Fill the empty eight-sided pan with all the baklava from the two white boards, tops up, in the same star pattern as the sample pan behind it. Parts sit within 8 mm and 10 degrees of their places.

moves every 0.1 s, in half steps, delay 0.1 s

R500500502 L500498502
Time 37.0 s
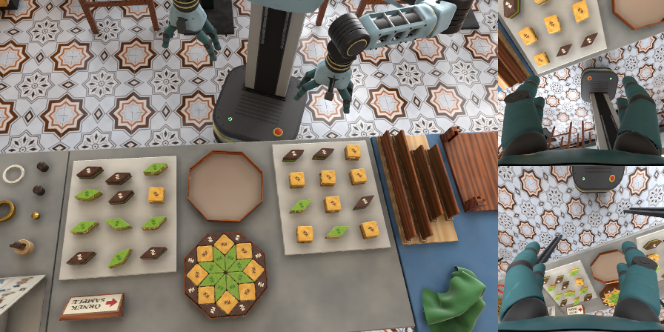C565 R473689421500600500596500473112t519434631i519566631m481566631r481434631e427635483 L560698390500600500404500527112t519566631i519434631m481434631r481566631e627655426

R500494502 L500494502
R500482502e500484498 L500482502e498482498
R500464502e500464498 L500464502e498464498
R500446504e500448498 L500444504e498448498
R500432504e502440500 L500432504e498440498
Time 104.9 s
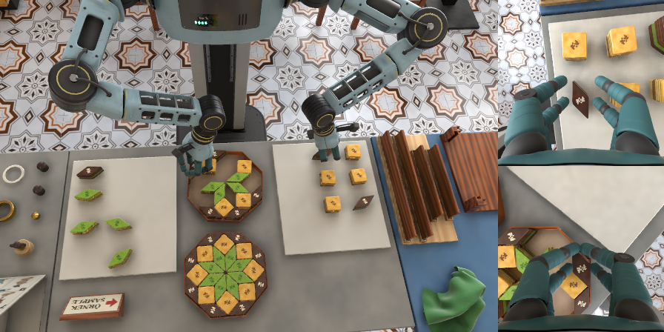C565 R472745357471592473431500572000t519491628i519506627m481521631r481480631e416664368 L576747377539592499497500400038t519527631i519473631m481474631r481527631e612662415

R498528502 L498516502
R500518504500498498500r500514495 L498510502t500494500i500506500m500506500r500495500
Rt500496501i500504502m500490497r500509497 L498506502t500488500i500512500m500512500r500489500
R500504502t500488502i500513503m500499499r500501499 L498504502r500489500
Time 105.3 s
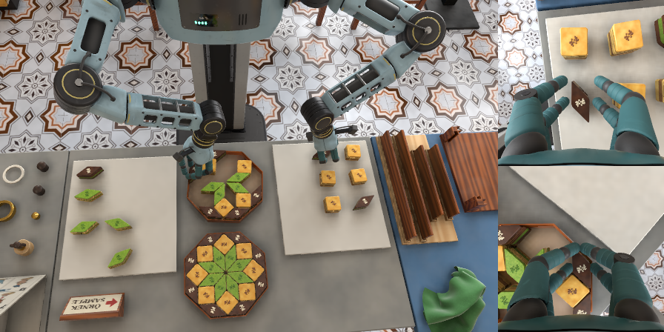C565 R472750357472592473431500572000t519491628i519506627m481521631r481480631e418667369 L576749377539592499497500400033t519524631i519475631m481475631r481525631e611663415

Rt500484503i500518504m500504500r500495500 Lt500497499i500504499m500505499r500496499
Rt500486502i500516503m500505500r500494500 L498500502t500498498i500505497m500508496r500492497
R498492502t500492501m500505500r500494500 L500492502t500496497i500508496m500513494r500488495
R498484502m500503500r500497500 L500480502m500513495
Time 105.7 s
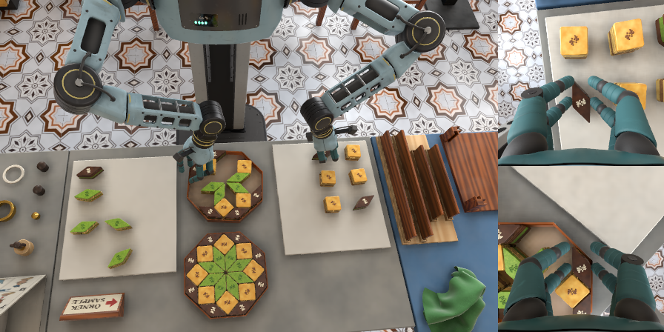C565 R472750357472592473430500572031t519476631i519522631m481525631r481476631e417667369 L576750377539592499497500400017t519517630i519484630m481480631r481521631e611664414

R498472502m500501500 L498462502t500497499r500488496
R494462500 L494450502500502500500
R476462497500502500500i500501500 L480448499500508500500i500501500
R452468490 L458458498500514500500e491486476
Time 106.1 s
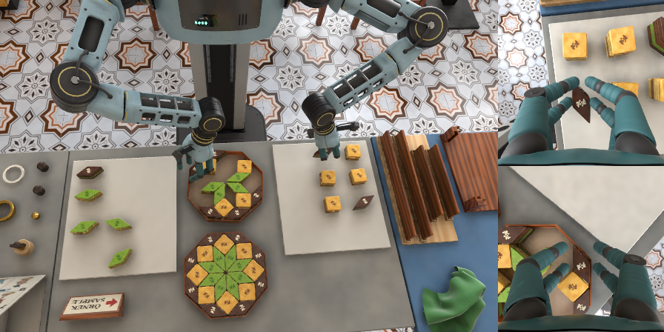C565 R471746357472592473430500572035t519474631i519525631m481526631r481474631e416666368 L576744377539592499497500400006t519513628i519490627m481480631r481521631e612662416

R417478481500504500500 L430470493500524498500
R389486472500504500500 L404480492500532498500
R371492467500506500500 L388488490500536500500
R365494465500506500500e394470556 L380492490500540500500
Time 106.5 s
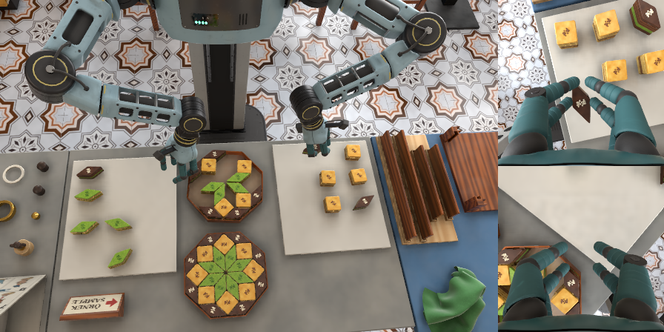C565 R458742354472592473432500573036t519474631i519526631m481526631r481474631e406661371 L565739375539592493483500401006t519513628i519491627m481480631r481521631e609661410

R363496467500506500500 L378494492500540500500
R363496467500506502500 L378496492500540500500
R363498467500506502500 L380500492500540502500
R363500467500506502500 L380500490500540502500e407510427
